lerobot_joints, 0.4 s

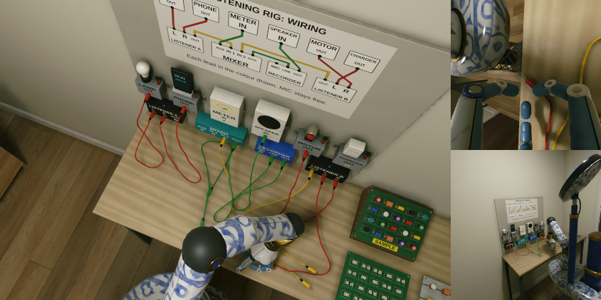R joints 0 36 -34 109 18 76 -13, 335 -126 34, -48 29 -83, 71 -43 -56, 26, tips 0 -21 132, 18 10 133, -18 11 132. Torso joints 461. Base. Camera 199 -93 1282, 35 13 -93, 38 -92 1
{"j1.pos": -0.1, "j2.pos": 36.4, "j3.pos": -34.2, "j4.pos": 108.7, "j5.pos": 17.9, "j6.pos": 76.4, "j7.pos": -13.5, "grip.pos": 18, "thumb_x.pos": 0.0, "thumb_y.pos": -20.9, "thumb_z.pos": 132.5, "index_x.pos": 18.1, "index_y.pos": 10.2, "index_z.pos": 132.6, "middle_x.pos": -17.9, "middle_y.pos": 10.6, "middle_z.pos": 132.3, "t1.pos": 461.4, "forward.pos": 0.0, "left.pos": 0.0, "turn_left.pos": 0.0}

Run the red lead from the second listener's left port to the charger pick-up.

{"j1.pos": -0.8, "j2.pos": 37.7, "j3.pos": -32.8, "j4.pos": 111.3, "j5.pos": 19.2, "j6.pos": 72.5, "j7.pos": -13.6, "grip.pos": 18, "thumb_x.pos": 0.0, "thumb_y.pos": -20.6, "thumb_z.pos": 132.4, "index_x.pos": 17.9, "index_y.pos": 11.0, "index_z.pos": 131.9, "middle_x.pos": -18.0, "middle_y.pos": 10.6, "middle_z.pos": 132.3, "t1.pos": 461.4, "forward.pos": 0.3, "left.pos": -0.1, "turn_left.pos": 0.0}
